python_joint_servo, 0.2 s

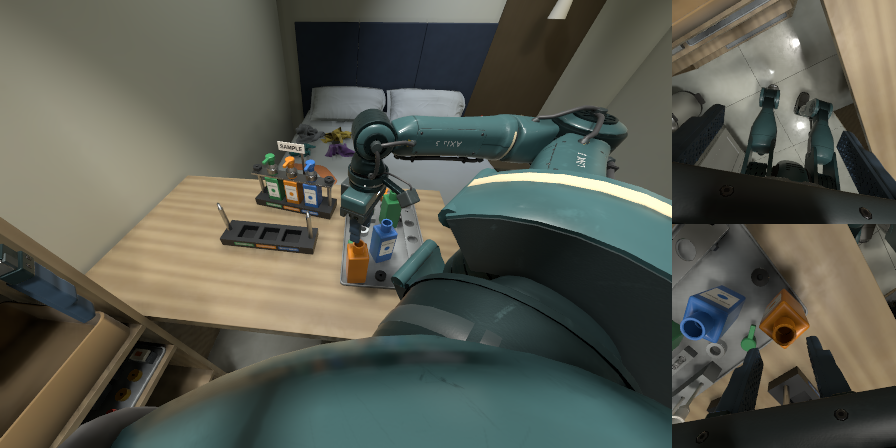R joints 100 91 -98 137 -89 91 -148, 288 -336 191, 1 0 -100, -25 97 0, 44. L joints 155 26 -132 120 -39 67 -119, 334 112 331, 0 0 -100, 0 -100 0, 110. Torso joints 415. Base. Head -45 45. Camera 87 -58 545, 50 -50 -71, -71 -71 0
right.servo_j([1.744, 1.590, -1.704, 2.395, -1.548, 1.591, -2.588])
right.gripper.move(0.044)
left.servo_j([2.699, 0.456, -2.297, 2.089, -0.688, 1.167, -2.085])
left.gripper.move(0.110)
torso.move(0.415)
base.move(0.000, 0.000, 0.000)
head.move(-0.786, 0.784)

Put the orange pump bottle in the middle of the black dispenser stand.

right.servo_j([1.687, 1.585, -1.743, 2.393, -1.618, 1.525, -2.584])
head.move(-0.784, 0.784)
